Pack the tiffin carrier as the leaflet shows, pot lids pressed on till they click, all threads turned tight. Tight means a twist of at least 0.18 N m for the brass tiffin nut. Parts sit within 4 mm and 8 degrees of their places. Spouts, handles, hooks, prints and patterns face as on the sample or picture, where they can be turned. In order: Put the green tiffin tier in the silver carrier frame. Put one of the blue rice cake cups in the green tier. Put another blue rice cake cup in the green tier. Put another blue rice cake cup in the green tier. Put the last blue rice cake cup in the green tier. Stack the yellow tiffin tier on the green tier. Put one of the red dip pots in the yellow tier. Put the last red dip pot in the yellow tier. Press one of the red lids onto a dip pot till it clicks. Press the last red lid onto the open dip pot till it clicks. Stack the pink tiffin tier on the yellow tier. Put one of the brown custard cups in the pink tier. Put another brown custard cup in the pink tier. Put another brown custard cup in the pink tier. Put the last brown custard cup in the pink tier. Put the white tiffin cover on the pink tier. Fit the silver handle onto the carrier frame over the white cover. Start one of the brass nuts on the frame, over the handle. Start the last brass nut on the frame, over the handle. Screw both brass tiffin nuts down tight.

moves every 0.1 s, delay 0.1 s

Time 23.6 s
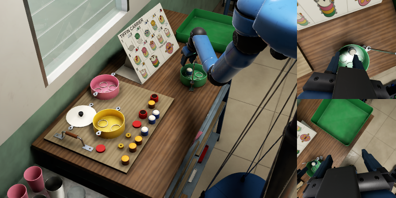C543 R631750674487591540595500530094e658744589 L555795632485595528589500546043e576738536

L470503469496518499500
L472504469495518499500
L473503468495518499500
L474503466495519499500
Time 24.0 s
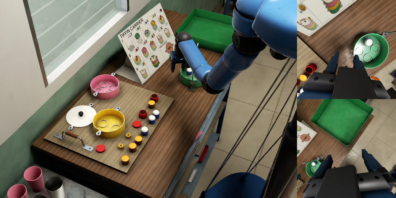C543 R630750674487591540595500530094e658744589 L540796616496597524599500517050e570742528

L475503464495519500500
L477503463495518501500
L479503462495518501500
L480503461495519501500
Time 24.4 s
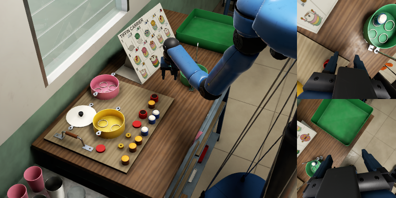C543 R631750674487591540595500530094e658744589 L529797600502598518599500488050e566744521

L482502461495519501500
L484503459495518501500
L486503458495518502500
L487503458495518503500
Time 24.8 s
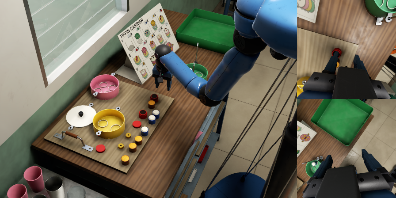C543 R631750674487591540595500530094e658744589 L520798582504599510592500460050e565746514

L487502458496518503500
L488503458496519502500
L489506459496518503500
L489508461496516503500
